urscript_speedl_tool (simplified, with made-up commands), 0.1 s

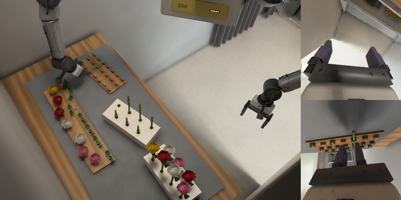R -327 1227 953, 35 86 38, -73 1 68, 24. L 494 1174 655, -21 94 -27, -79 0 61, 94. Base. Camera 2131, 2 84 54, 100 -2 0

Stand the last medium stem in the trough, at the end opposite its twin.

right: speedl(in_tool([-0.003, 0.028, 0.011, 0.06, -0.15, 0.11]), a=5)
right: rq_move(190)
left: speedl(in_tool([0.000, 0.000, 0.000, 0.00, 0.00, 0.00]), a=5)
left: rq_move(0)
set_base([0.000, 0.000, 0.00])
